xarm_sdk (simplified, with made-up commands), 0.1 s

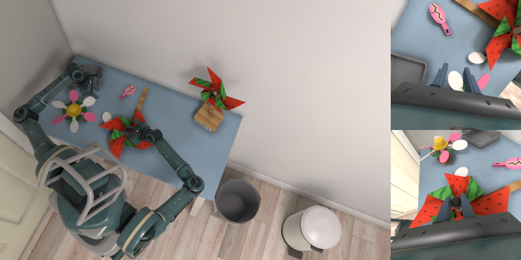R 400 186 84, -12 81 -58, 99 15 1, 24. L 450 432 130, 17 -22 -96, -79 -61 0, 37. Base. Camera 15 -376 1612, 36 17 -92, 59 -80 8
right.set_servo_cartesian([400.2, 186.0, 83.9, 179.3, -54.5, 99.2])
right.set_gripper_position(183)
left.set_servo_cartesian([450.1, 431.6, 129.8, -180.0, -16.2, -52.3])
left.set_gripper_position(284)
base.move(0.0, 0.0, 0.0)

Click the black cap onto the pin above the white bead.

right.set_servo_cartesian([400.3, 186.8, 76.2, 179.3, -54.6, 99.1])
right.set_gripper_position(1)
left.set_servo_cartesian([449.9, 431.4, 129.9, -180.0, -16.2, -52.3])
base.move(-0.1, -0.2, 0.0)
